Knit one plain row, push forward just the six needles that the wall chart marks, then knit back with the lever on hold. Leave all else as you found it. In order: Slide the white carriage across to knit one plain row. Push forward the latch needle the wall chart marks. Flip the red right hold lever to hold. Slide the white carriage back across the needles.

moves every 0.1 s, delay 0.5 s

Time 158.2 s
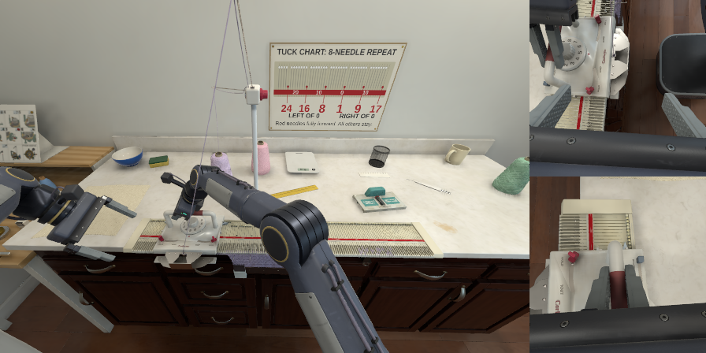C535 R422627371438578514502483599017e512570306 L407609335558580516499521402110e416543262 E500535

R500498498
hold
hold
R501499499
hold
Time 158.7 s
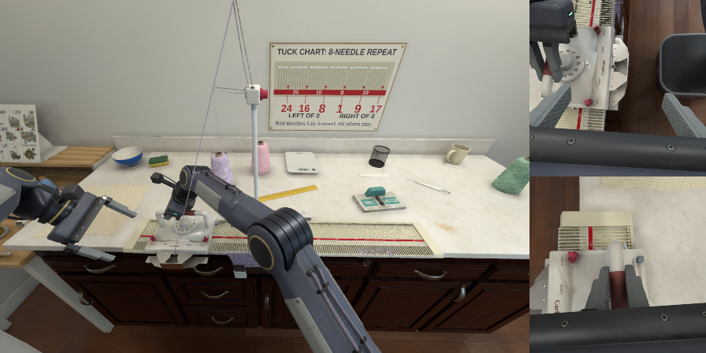C535 R416627371439578515502482598017e507574305 L407609335558580516499521402110e416543262 E500535

hold
hold
hold
hold
hold
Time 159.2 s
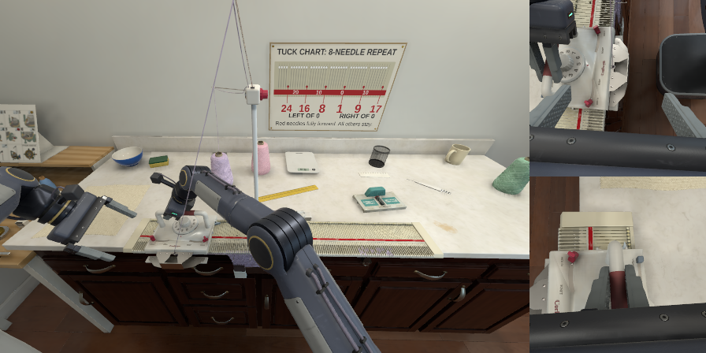C535 R416627371439578515502482598017e507574306 L407609335558580516499521402110e416543262 E500535

hold
R501499499500500500518
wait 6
R504495498
R508489497500500500505
R517480495
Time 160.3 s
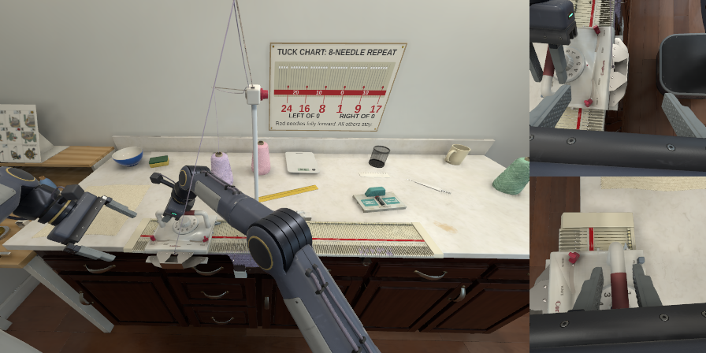C535 R416627371439578515501482598035e507575306 L407609335558580516499521402110e416543262 E500535

R527471493500500500516
R536467490
R541469489500499500511
R544474488
R548479487500500500511
R550484486
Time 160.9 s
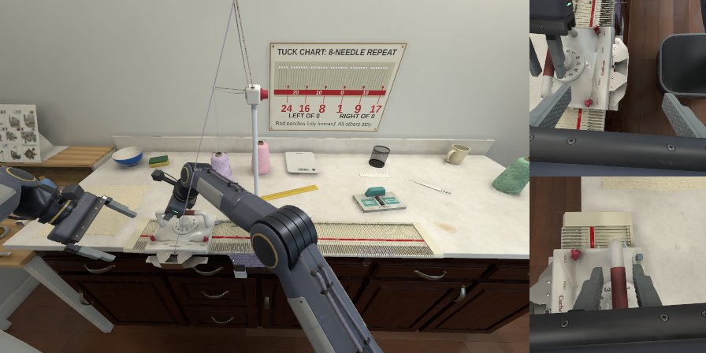C535 R419623370439578515502483598039e509571305 L407609335558580516499521402110e416543262 E500535

R551488486500500500511
R552491486
R552494486499500500511
R552497486
R553499486500500499511
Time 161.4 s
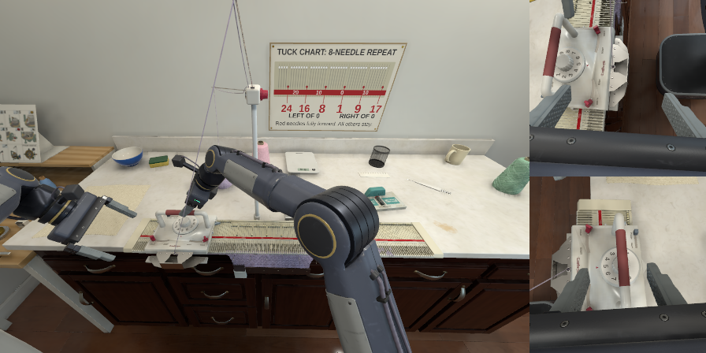C535 R440609365438577515501482598073e527554297 L407609335558580516499521402110e416543262 E500535

R552500486
R553502486500500500504
R551503487
R548503487
R540503489
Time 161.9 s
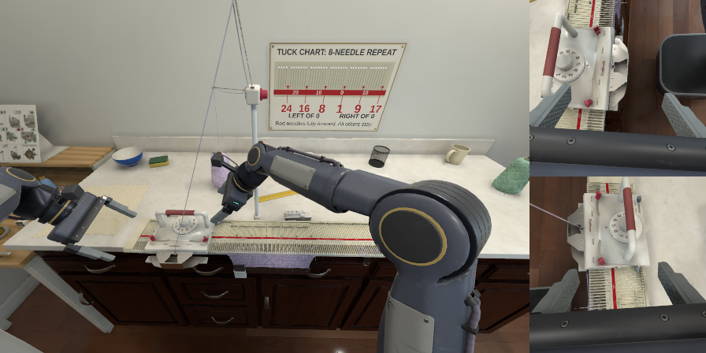C535 R467605359438577515502482598095e548544287 L407609335558580516499521402110e416543263 E500535

R528503492
R515502496
R506500498
R502499498
hold
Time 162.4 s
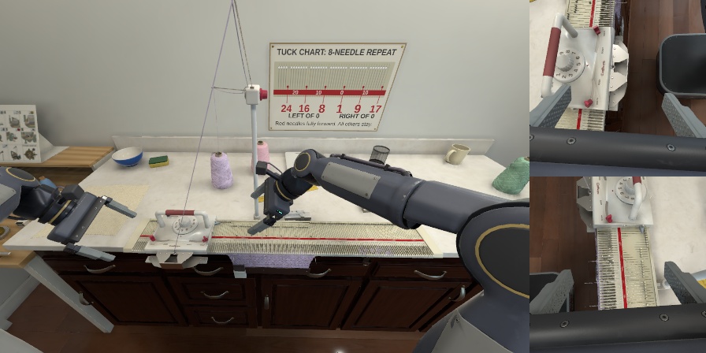C535 R493606352438577515502482598110e564540276 L407609335558580516499521402110e416543263 E500535

hold
hold
hold
R502500500
hold
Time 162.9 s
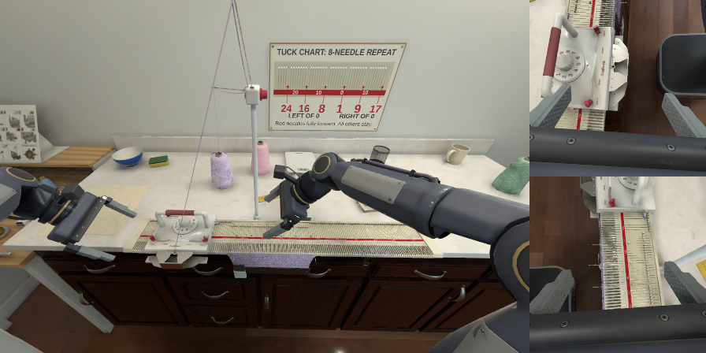C535 R500607350438577515502482598110e568540273 L407609335558580516499521402110e416543263 E500535

hold
hold
hold
hold
hold
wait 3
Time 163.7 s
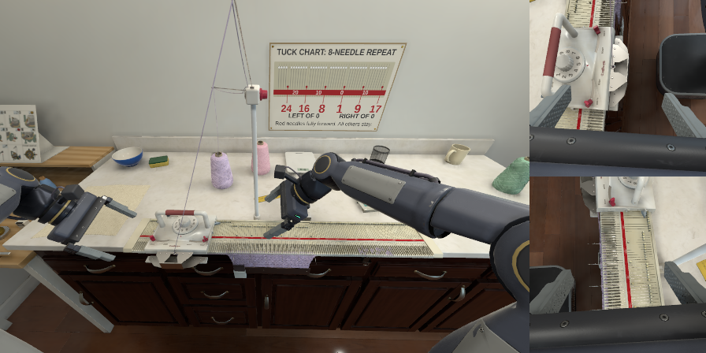C535 R501607350438577515502482598110e568540273 L407609335558580516499521402110e416543263 E500535

hold
hold
hold
hold
hold
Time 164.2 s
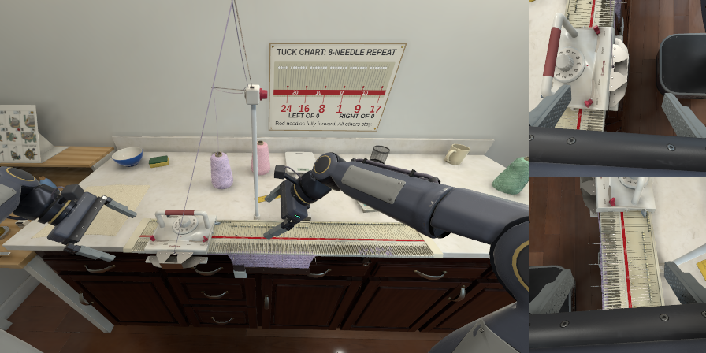C535 R501607350438577515502482598110e568540273 L407609335558580516499521402110e416543263 E500535

done
